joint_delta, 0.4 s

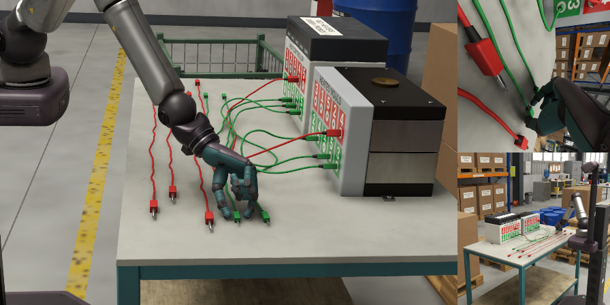R joints 49 53 9 93 11 -20 -74, 527 -455 13, 0 -69 -73, 100 -1 0, 11, tips 15 28 124, 15 65 125, 6 44 75, -10 40 66, -22 39 60. Torso joints 680. Base. Camera 357 -1601 574, 12 93 -36, 99 -11 5

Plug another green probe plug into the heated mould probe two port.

R495500495500508500500489t500510498i501492498m500500495r500500495l502501496 B500500500
